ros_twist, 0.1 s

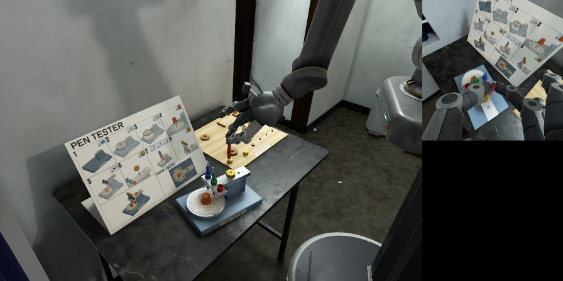R 553 121 244, 67 22 -71, 34 -94 4, 4, tips 0 -15 175, 30 95 177, 0 13 178, -30 96 176. Base. Camera 368 853 745, 27 -78 -57, -95 -32 -1

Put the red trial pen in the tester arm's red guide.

twist: {linear: {x: 0.002, y: 0.213, z: -0.020}, angular: {x: 0.00, y: 0.00, z: 0.00}}
gripper: {position: 0.000}
thumb: {thumb_x: 0.000, thumb_y: 0.000, thumb_z: 0.000}
index: {index_x: 0.000, index_y: 0.000, index_z: 0.000}
middle: {middle_x: 0.000, middle_y: 0.000, middle_z: 0.000}
ring: {ring_x: 0.000, ring_y: 0.000, ring_z: 0.000}
cmd_vel: {linear: {x: 0.000, y: 0.000}, angular: {z: 0.00}}
